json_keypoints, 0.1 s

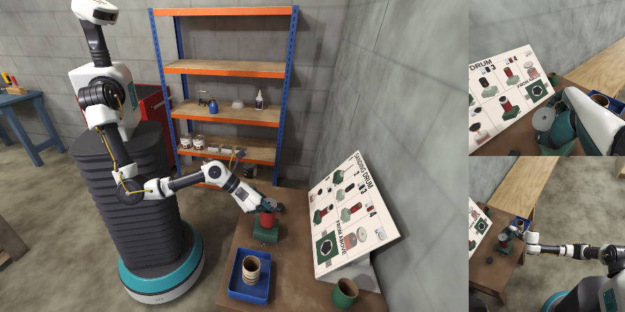R 561 -449 160, 73 19 -66, 25 -97 0, 32, tips 15 15 125, 15 79 125, 6 45 63, -10 43 56, -22 41 51. Base. Camera 355 -982 717, 13 83 -54, 99 -16 -1
{"arm": {"points": [473.8, -471.8, 238.9, 554.6, -424.1, 159.7, 567.5, -474.0, 159.6], "thumb": [15.4, 15.1, 124.5], "index": [15.4, 78.7, 125.2], "middle": [6.3, 44.7, 62.6], "ring": [-9.9, 42.7, 55.8], "little": [-21.7, 41.5, 51.2]}, "base": [0.0, 0.0, 0.000]}

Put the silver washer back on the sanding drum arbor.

{"arm": {"points": [474.0, -471.5, 232.9, 556.8, -430.9, 153.9, 566.0, -466.6, 153.8], "thumb": [16.6, 33.3, 121.6], "index": [17.0, 61.1, 122.4], "middle": [6.4, 44.4, 63.3], "ring": [-10.1, 42.4, 55.8], "little": [-21.0, 40.7, 51.8]}}
